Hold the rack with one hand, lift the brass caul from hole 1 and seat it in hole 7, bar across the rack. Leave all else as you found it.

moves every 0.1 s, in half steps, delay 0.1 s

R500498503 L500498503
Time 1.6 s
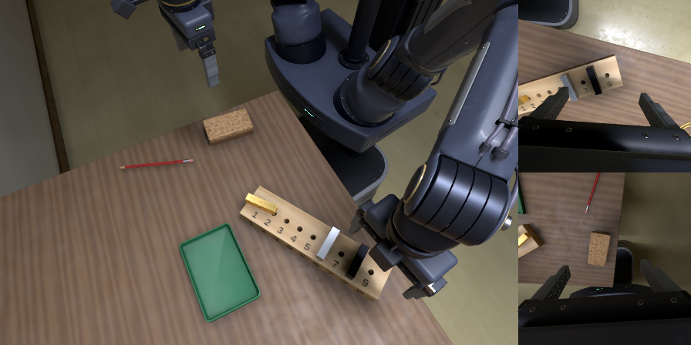C562 R468611368500600500444500583110e485554444 L545632280500600500556500417110e583553346

R507504493496498502500 L502500501499506502500
R515514479493494507495 L502506501499516504497
R523522465486488512500 L504510501501526506500
R527526455482486514494 L508512499500530507500
R531526451482486514500 L508514499499534509500
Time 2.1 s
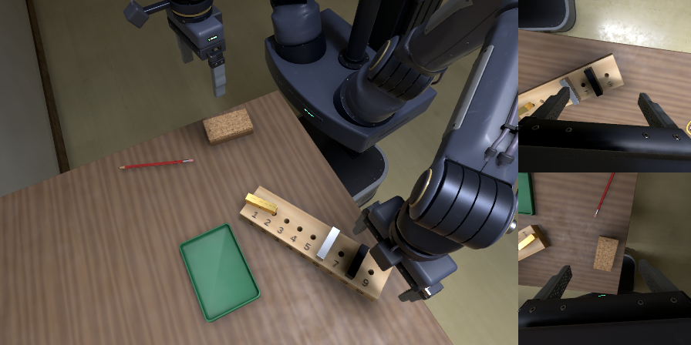C562 R470613363495600495440501580105e486553444 L545633279498600500547501412107e583553345

R531528451482486514497 L506512499499534509496
R532528449481484516500 L506514499500534507500
R532528449481484516497 L506514499500536507500
R533526450481486516500 L506514499499534509500
R533528450479486515497 L507514500500534510497
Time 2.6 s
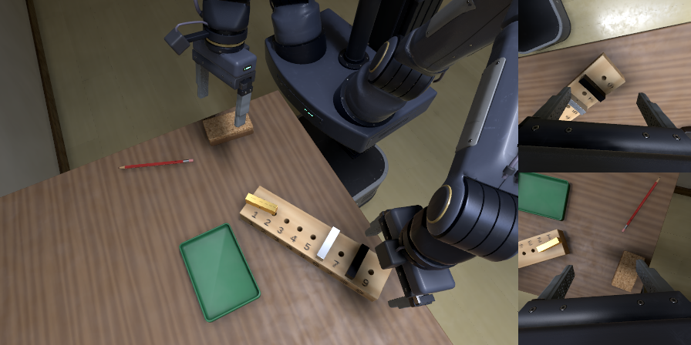C562 R479622348483596476429504570096e490553440 L547638278490599502514504401103e584554345

R533528450479484515500 L507512500501536508500
R532526449482484514500 L506512499500534507500
R533526447482486514500 L506514499499534509500
R532526452481486516497 L507514500499534509500
R533526450481484516500 L508514499500536507500
